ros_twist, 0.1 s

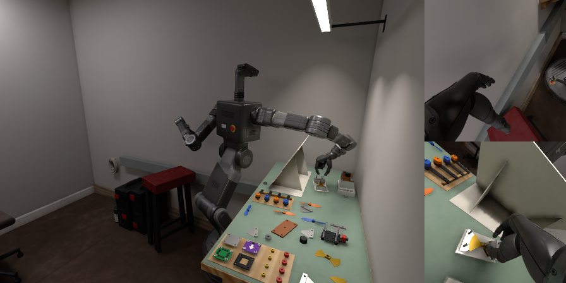R 237 -476 944, 0 0 -100, -48 88 0, 12, tips 15 27 124, 15 64 125, 6 44 74, -10 40 65, -21 39 59. L -100 491 954, 0 0 -100, -100 0 0, 96, tips 15 12 123, 21 -106 124, 4 -106 125, -13 -107 122, -28 -104 102. Base. Camera -978 -1172 1463, 52 81 -25, 84 -54 0

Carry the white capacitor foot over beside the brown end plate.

right_twist: {linear: {x: 0.000, y: -0.001, z: -0.044}, angular: {x: 0.00, y: 0.00, z: 0.00}}
right_gripper: {position: 0.011}
right_thumb: {thumb_x: 0.000, thumb_y: 0.000, thumb_z: 0.000}
right_index: {index_x: -0.004, index_y: 0.034, index_z: 0.013}
right_middle: {middle_x: 0.002, middle_y: -0.001, middle_z: 0.022}
right_ring: {ring_x: -0.001, ring_y: -0.004, ring_z: 0.021}
right_little: {little_x: 0.002, little_y: -0.005, little_z: 0.025}
left_twist: {linear: {x: 0.000, y: 0.000, z: 0.000}, angular: {x: 0.00, y: 0.00, z: 0.00}}
left_gripper: {position: 0.096}
left_thumb: {thumb_x: 0.000, thumb_y: 0.000, thumb_z: 0.000}
left_index: {index_x: 0.000, index_y: 0.000, index_z: 0.000}
left_middle: {middle_x: 0.000, middle_y: 0.000, middle_z: 0.000}
left_ring: {ring_x: 0.000, ring_y: 0.000, ring_z: 0.000}
left_little: {little_x: 0.000, little_y: 0.000, little_z: 0.000}
cmd_vel: {linear: {x: 0.000, y: 0.000}, angular: {z: 0.00}}
